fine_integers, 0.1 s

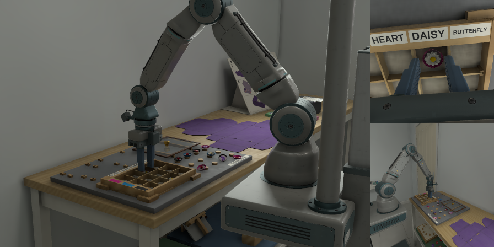R 515 30 854, 0 0 -100, -12 -99 0, 34. Base. Camera -314 1274 1374, 47 -85 -25, -87 -48 0
51483,3049,85423,-31332,1899,55,3391,0,0,0

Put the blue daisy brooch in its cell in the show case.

51310,2686,86866,-31329,1899,53,3891,-4,0,-3
